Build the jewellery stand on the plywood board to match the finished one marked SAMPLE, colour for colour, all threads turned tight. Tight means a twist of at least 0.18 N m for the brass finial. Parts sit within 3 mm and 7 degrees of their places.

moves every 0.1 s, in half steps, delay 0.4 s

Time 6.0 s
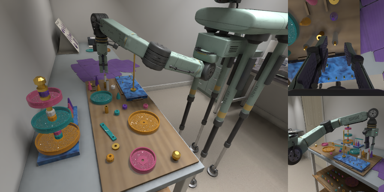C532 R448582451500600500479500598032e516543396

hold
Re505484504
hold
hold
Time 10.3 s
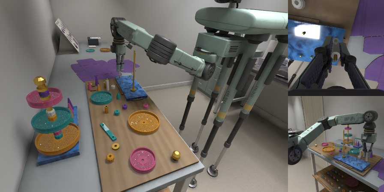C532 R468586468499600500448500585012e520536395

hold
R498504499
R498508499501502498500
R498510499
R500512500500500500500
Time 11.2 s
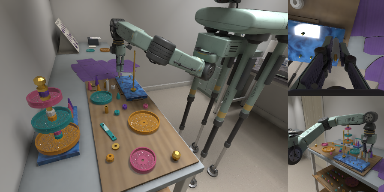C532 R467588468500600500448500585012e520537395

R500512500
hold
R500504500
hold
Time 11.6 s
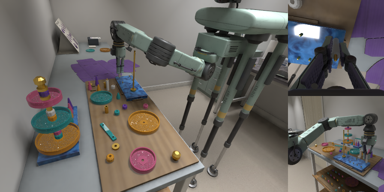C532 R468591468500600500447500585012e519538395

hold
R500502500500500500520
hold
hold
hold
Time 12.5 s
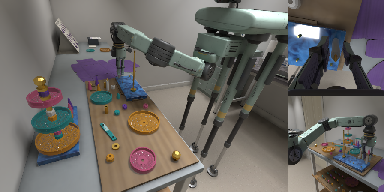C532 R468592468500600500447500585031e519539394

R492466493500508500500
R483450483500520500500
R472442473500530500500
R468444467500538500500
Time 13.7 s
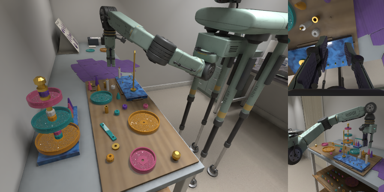C532 R458574455500600500489500599032e520537395

R494532440498532499500
R496532460500520500500
R498526478500510500500
hold
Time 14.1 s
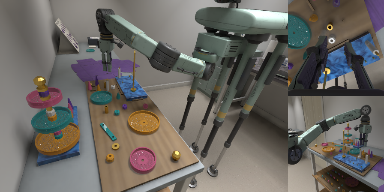C532 R456577442500600501518500598032e523541388

hold
hold
hold
hold
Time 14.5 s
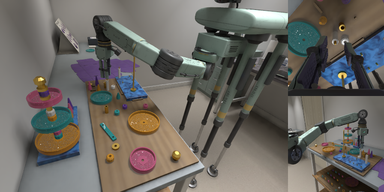C532 R455583435500600501531499595032e526546383

R500510500
R500522500
R500540500
R500550500
R500550500
R500540500
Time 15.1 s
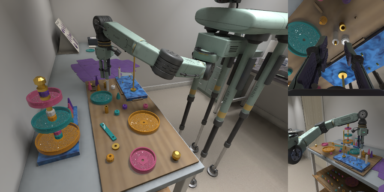C532 R455584435500600500530500595032e526546383

R498528499
R500518500
hold
R500502500
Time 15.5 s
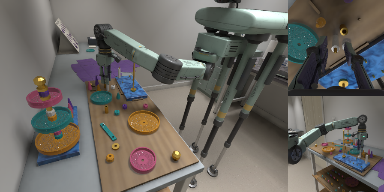C532 R456593435500600500530500595032e526551381

hold
hold
hold
R500500500500502500468
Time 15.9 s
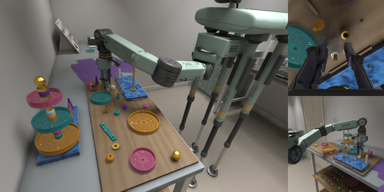C532 R455597435500600500530500595032e526553381

hold
hold
hold
hold
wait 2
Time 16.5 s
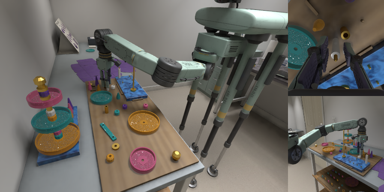C532 R455597435500600500531500595026e526553381

hold
R500492500
R500478500
R505460504500494500500
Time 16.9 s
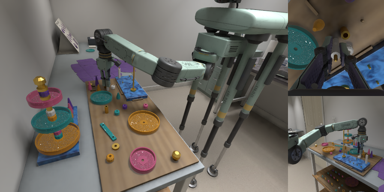C532 R455597435500600500531500595012e526553381

R515444512500488500500
R532444524500478500500
R552458538500470500500
R567480548498464499500
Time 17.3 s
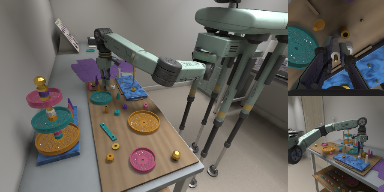C532 R455595435500600500531500595012e526552381

R574498553501464498500
R565508549501470498500
R545514534503482499500e510490495
R525512520
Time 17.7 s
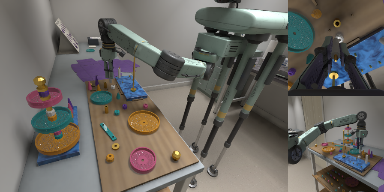C532 R461585439500600500517500598012e528546381

hold
hold
R500500500
hold
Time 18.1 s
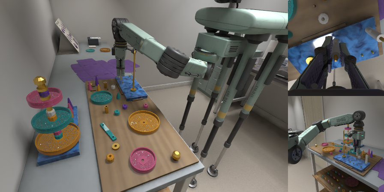C532 R473585448499600500498500600012e530543380

hold
hold
R500502500
R498506499
R498510499
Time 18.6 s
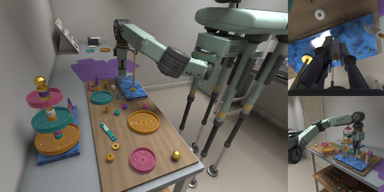C532 R475586450500600501497499600012e531543380

R500512500
R500512500
R500512500
R500512500
R500512500
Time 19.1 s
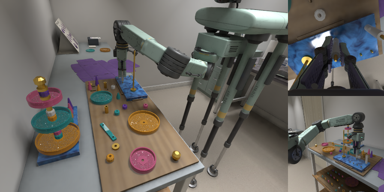C532 R475588450500600501497499600012e531543380

R500512500
R500510500
R500506500
hold
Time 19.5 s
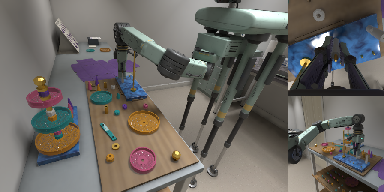C532 R475590450500600501497499600012e530544379

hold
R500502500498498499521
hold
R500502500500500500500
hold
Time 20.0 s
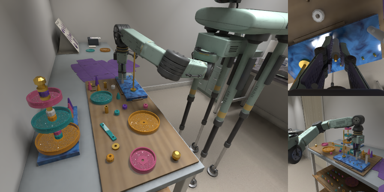C532 R475592450500600501497499600012e530545379

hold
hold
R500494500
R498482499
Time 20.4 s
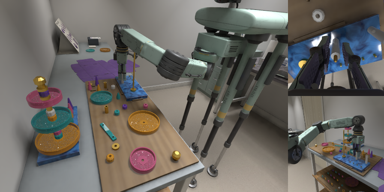C532 R475592450500600500496500600028e530545379

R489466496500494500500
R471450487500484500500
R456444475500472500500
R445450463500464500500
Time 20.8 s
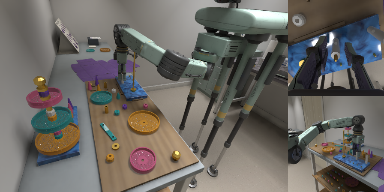C532 R475591450500600500496500600033e530545379

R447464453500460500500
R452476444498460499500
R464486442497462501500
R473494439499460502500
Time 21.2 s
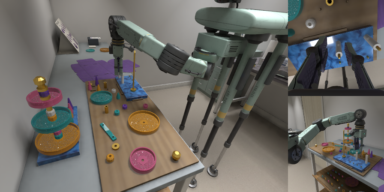C532 R470583447500600500486500599033e530541382

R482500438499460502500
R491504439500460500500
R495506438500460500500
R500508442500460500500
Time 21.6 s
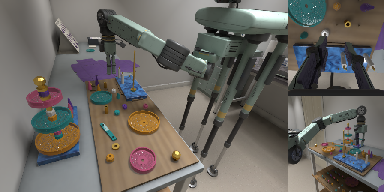C532 R460577435500600500456500590033e530537383

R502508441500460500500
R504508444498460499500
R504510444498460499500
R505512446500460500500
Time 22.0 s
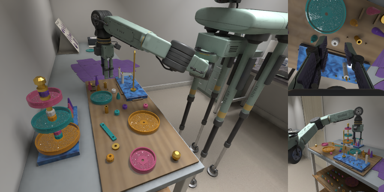C532 R458578422500600501432500574033e534537380

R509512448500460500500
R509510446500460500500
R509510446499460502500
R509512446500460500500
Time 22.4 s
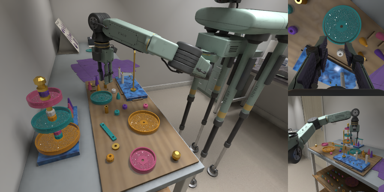C532 R458580411501600500414500551033e539537376

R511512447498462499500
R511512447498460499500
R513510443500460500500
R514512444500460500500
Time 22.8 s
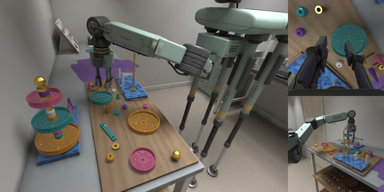C532 R460582400500600500403500525033e544537372

R514512444500460500500
R514512444500460500500
R515512437500460500500
R517514436500462500500
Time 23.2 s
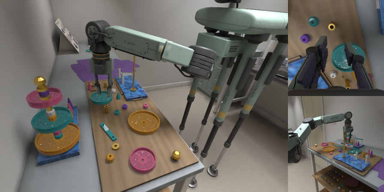C532 R463584388500600500400500497033e549538370

R519516432498460499500
R520518428498460499500e527500491
R519522424500460500500e525502490
R523528421500464500500
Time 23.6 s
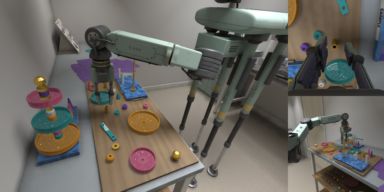C532 R466587376500600501405501469033e554538367

R520532428500470500500
R513530454497482501500
R507524475
hold
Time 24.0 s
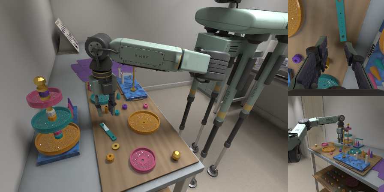C532 R470591362500600501417501444033e559539365

R501504498500500500500
hold
hold
hold
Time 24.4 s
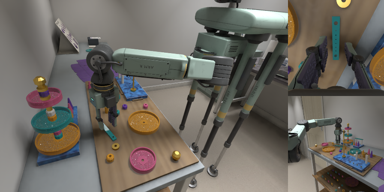C532 R472596353500600500424500435033e562542363

R500508500
R499518502
R499530502
R499534502
R500528500
R500518500
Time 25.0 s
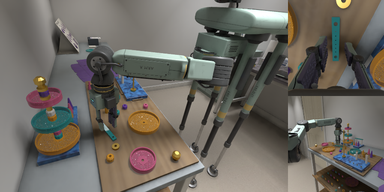C532 R472598353500600500424500435033e562542363

hold
hold
hold
hold
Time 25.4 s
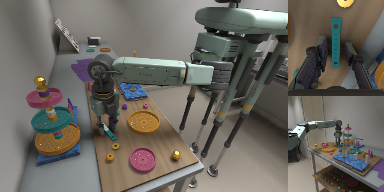C532 R472603353500600500424500435033e562545362

hold
R500500500500500500473
hold
hold
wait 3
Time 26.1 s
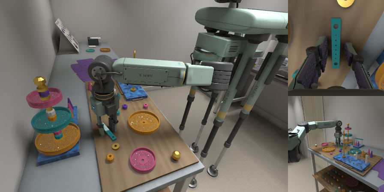C532 R472604353500600500424500435032e562545362

hold
hold
R499494502
R500480504
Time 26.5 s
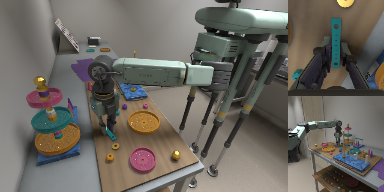C532 R472604353500600500424500435015e562545362

R501462522500502500500
R500444547500504500500
R499440577500508500500
R500446594500510500500
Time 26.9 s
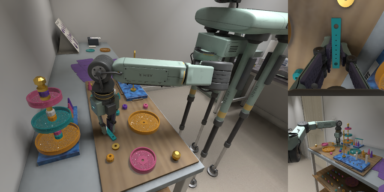C532 R472603353500600500424500435015e562545362

R500456604501510498500
R499462613503512499500e482496508
R498468616503514499500e476504508
R498474616503514499500e472496513
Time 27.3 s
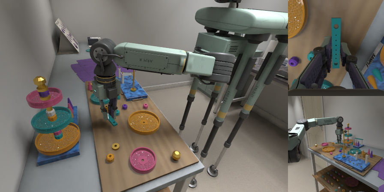C532 R472592365500600500422499438015e562539363

R500478617501514498500e467482520
R500480617500514500500
R499482617500516500500
R499484619502514501500e447510521
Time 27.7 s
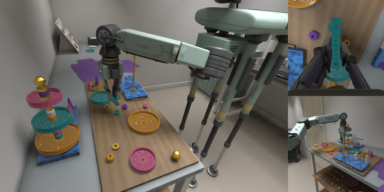C532 R472585388500600500416500445015e560537366

R500486617502512501500e440516523
R499490619503512499500
R499490619501510498500
R499490619500508500500
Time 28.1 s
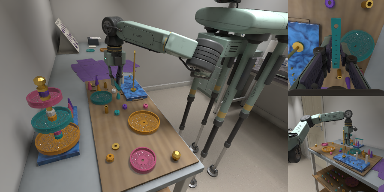C532 R472581411500600499411500454015e553533370

R498492616502506501500e440500548
R500494611e436516547
R500498587e449512541
R499502559500500500500e467502532
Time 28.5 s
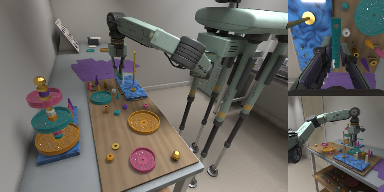C532 R472579436501600499408501461015e541533377

R499502532
R500502513
hold
hold
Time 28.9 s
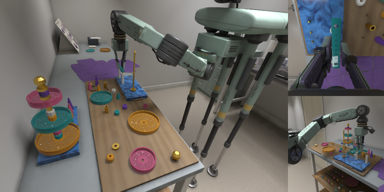C532 R472578456501600500407501463015e528534387

hold
hold
R500502500
R500506500
R500510500498500499500
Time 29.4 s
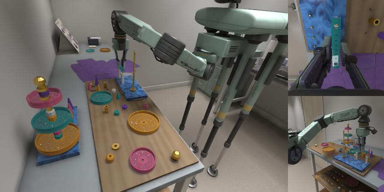C532 R472578459500600500407501463015e526534389

R498510499
R500512500
R500512500
R500512500
R500512500
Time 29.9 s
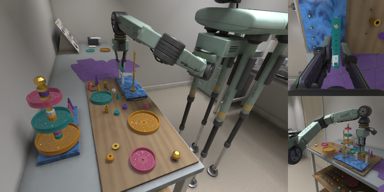C532 R472579459501600500407501463015e526534389

R500512500
R500512500
hold
hold
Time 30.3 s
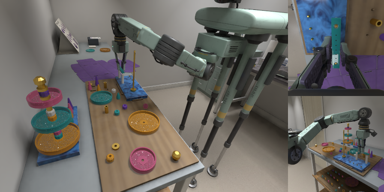C532 R471582459501600499407500463015e526535389

R500500500
hold
hold
hold
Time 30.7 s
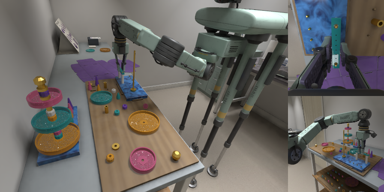C532 R471583459500600500407500462015e526536388

hold
hold
R500500500500500500523
hold
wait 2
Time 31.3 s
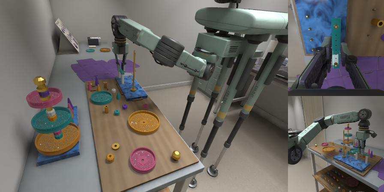C532 R471583459501600499407500463015e526536389

hold
hold
R500494500
R498480499500504500500
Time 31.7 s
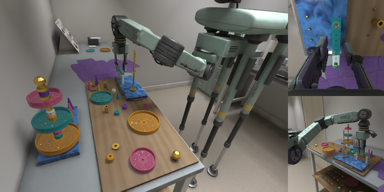C532 R471583459501600499407500463036e526536389

R487470495500512500500
R468466488500522500500
R452474485500530500500
R444488484500538500500
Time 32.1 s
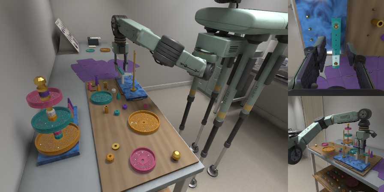C532 R471582459501600499407500463038e526536389

R447504483499540502500
R449510483499540502500
R449512481499540502500
R451516484500540500500
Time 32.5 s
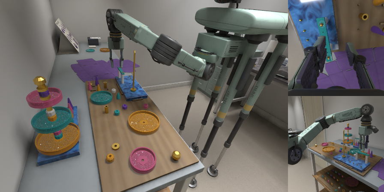C532 R464576456501600500402501479038e524535391

R451520484502540501500
R451522484501542503500
R449522483499540502500
R447526483499536502500
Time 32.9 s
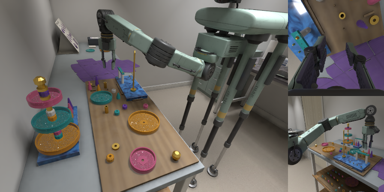C532 R454578453500600499400500508038e519539394

R451528484500530500500
R462526488500520500500
R477514494
R491506497499502502500
